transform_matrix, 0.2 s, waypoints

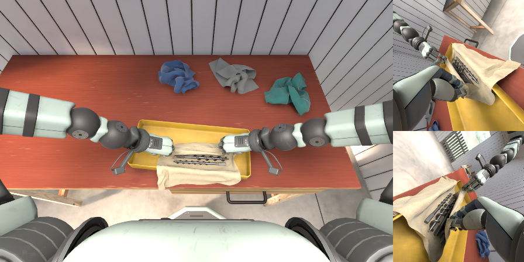R 353 -95 926, 19 20 -96, 0 98 21, 0, tips 10 34 105, 19 41 105, 2 42 105, -11 39 102. L 345 102 933, 22 0 -98, 4 100 1, 0, tips 11 -34 104, 19 -41 105, 3 -42 106, -11 -38 102. Base. Head 0 62. Camera 119 0 1516, 47 0 -88, 0 -100 0
right matrix: -0.982 0.000 0.187 0.353 0.039 0.978 0.204 -0.095 -0.183 0.207 -0.961 0.926; gripper: 0.000; thumb: 0.010 0.034 0.105; index: 0.019 0.041 0.105; middle: 0.002 0.042 0.105; ring: -0.011 0.039 0.102
left matrix: -0.975 0.045 0.219 0.345 0.045 0.999 -0.004 0.102 -0.219 0.006 -0.976 0.933; gripper: 0.000; thumb: 0.011 -0.034 0.104; index: 0.019 -0.041 0.105; middle: 0.003 -0.042 0.106; ring: -0.011 -0.038 0.102
base: 0.000 0.000 0.000
head: 0.001 1.082

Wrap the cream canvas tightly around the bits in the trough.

right matrix: -0.976 -0.007 0.219 0.346 0.039 0.978 0.204 -0.095 -0.216 0.207 -0.954 0.916; thumb: 0.019 0.077 0.077; index: 0.014 0.016 0.090; middle: 0.005 0.030 0.098; ring: -0.011 0.038 0.102
left matrix: -0.971 0.045 0.236 0.338 0.045 0.999 -0.004 0.102 -0.235 0.007 -0.972 0.922; gripper: 0.001; thumb: 0.019 -0.073 0.079; index: 0.013 -0.016 0.090; middle: 0.004 -0.028 0.097
head: 0.004 1.080
